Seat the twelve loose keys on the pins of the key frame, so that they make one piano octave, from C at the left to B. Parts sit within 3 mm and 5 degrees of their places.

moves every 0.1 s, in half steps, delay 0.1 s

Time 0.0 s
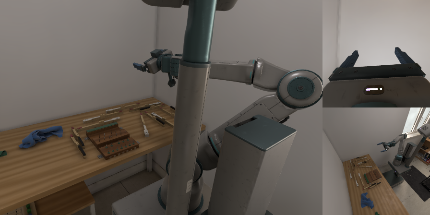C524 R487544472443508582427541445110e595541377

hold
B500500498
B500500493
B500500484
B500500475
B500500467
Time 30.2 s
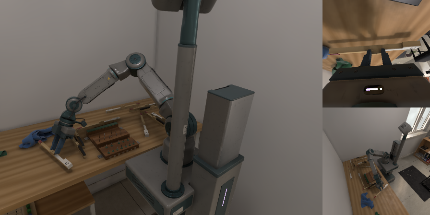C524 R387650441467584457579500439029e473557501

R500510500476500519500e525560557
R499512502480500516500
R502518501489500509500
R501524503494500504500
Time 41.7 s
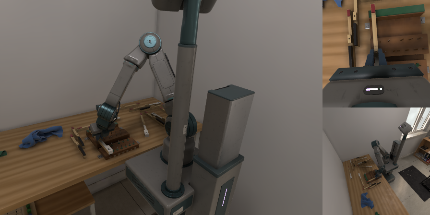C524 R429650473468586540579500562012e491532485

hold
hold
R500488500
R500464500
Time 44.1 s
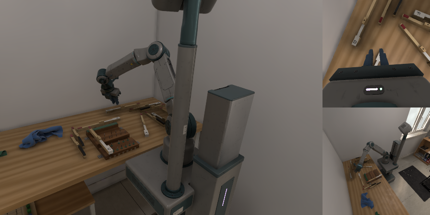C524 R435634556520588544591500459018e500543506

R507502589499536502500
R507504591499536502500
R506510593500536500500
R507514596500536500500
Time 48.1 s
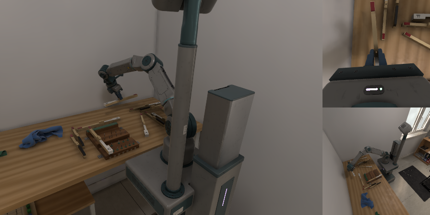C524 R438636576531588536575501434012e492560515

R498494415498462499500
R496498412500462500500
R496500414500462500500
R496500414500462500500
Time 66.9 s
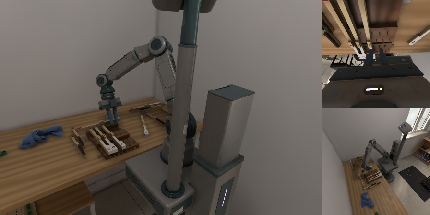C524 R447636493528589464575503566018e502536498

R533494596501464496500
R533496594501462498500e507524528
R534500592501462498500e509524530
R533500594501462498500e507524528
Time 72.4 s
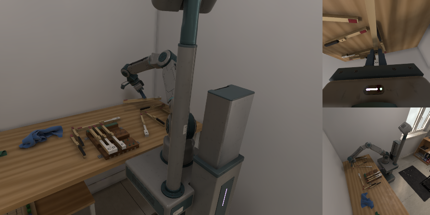C524 R478634584548586519464500593011e513554519

R485500414500538500500
R483500414498540499500
R481500415498538499500
R482500416498538499500
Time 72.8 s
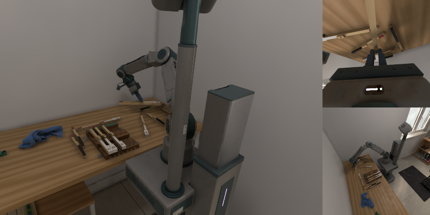C524 R475634566551586506490499600011e511550516

R483500414500538500500
R483500414500538500500e500486487
R481500415497538501500e499486489
R481502415497538501500e498484487
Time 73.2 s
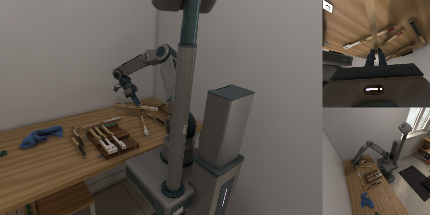C524 R472634548551586492517499598011e510546512

R481500415498538499500e498482482
R479500414500538500500
R480500417500538500500
R481500415498538499500
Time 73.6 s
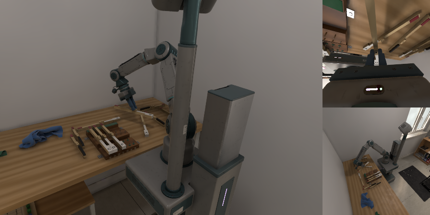C524 R468634531547586478543499590011e510542509

R481500415497538501500
R479502414499538502500
R477504412500536500500
R477508412498530499500e500484481
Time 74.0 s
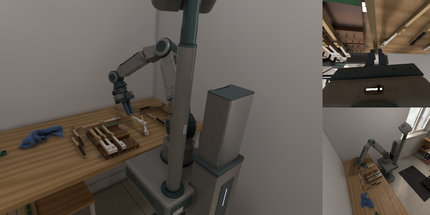C524 R464634513539586467566499575011e510537503

R481514419497524501500e498490487
R487522445499514502500e496496494
R492524468
R496518486
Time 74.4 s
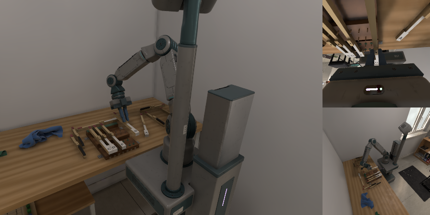C524 R460637497532586460578500562011e509535500

hold
R500502500500500500500
hold
hold
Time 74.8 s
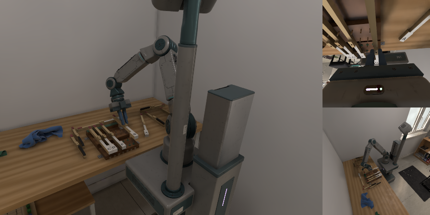C524 R460640495532586460578500562011e508535500

hold
R499508502501500498500
R499518502501500496500
R499522502501500496500
R499518502
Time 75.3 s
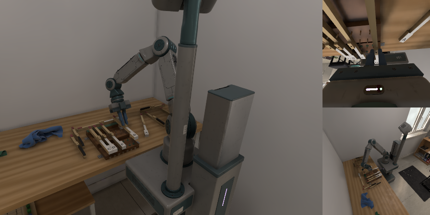C524 R459642495533586460578498562011e506537501

R500516500
R500516500
R500516500
R500516500
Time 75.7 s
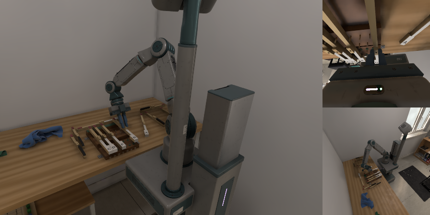C524 R459646495534585461578498562011e505539503

R500514500
R500512500
hold
hold
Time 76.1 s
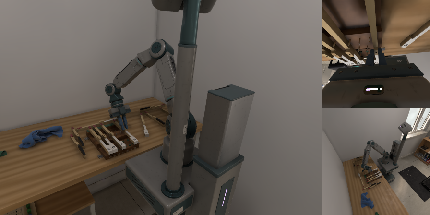C524 R459649495534586461578497562011e504540504

hold
R500500500500500500510
R500500500500500500507
hold
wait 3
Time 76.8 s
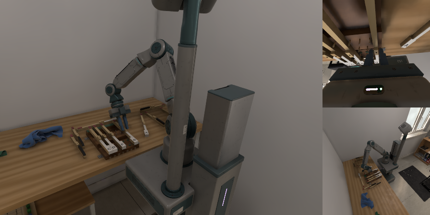C524 R459649495534586461578497562018e504540504

R500486500
R500460500
R502438501
R502428501e525468471
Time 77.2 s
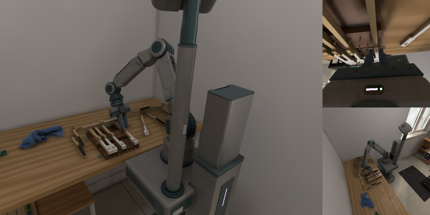C524 R459645495534585461578498562018e505538503

R500442500
R500472500
R501494498
hold
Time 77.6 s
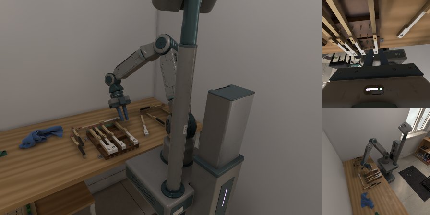C524 R459634495534586461578497562018e508533498

hold
B496500500
B484500500
B467500500
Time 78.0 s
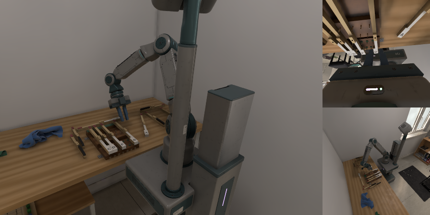C524 R459634495534585461578497562018e509533498

B455500501
B451500501
B456500501
B468500500
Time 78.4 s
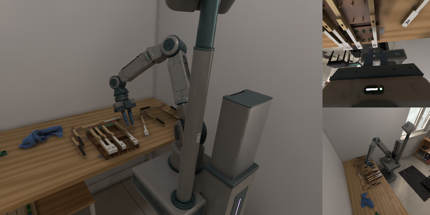C524 R470634482534586461578497562018e519533485

hold
hold
hold
hold
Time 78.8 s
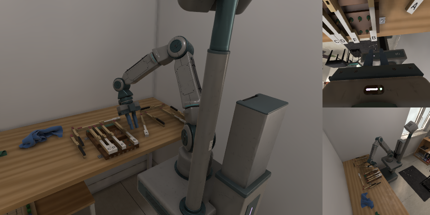C524 R475634476534586461578497562018e524533478

hold
hold
R514500522502500501500
R529500544505500504500
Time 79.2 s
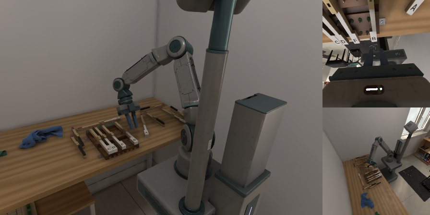C524 R475634476534586461578497562018e524533479

R544502568511500510500
R550504583518500515500
R555502593523500519500
R557502598526498522500e557478477
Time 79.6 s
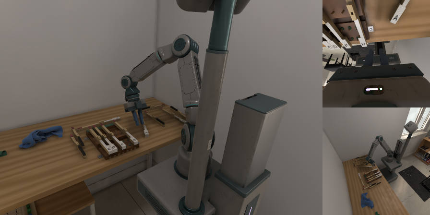C524 R483635489528590467579498562018e531531477

R557502598528498522500
R557502600528498522500
R557502600528498522500
R557502600528500522500
